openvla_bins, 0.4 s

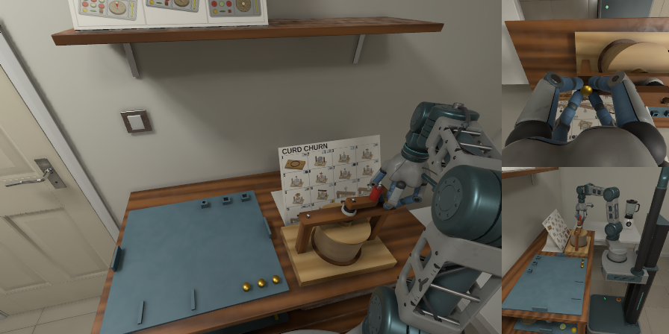R 410 98 661, 0 79 62, -83 -34 43, 21, tips 0 -19 157, 21 0 158, 0 22 158, -19 0 158. Base. Head -13 38. Camera 706, 0 -79 -62

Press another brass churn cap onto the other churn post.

128 126 127 128 128 128 55 128 123 128 131 128 128 128 130 128 123 128 128 128 128 128 128 128
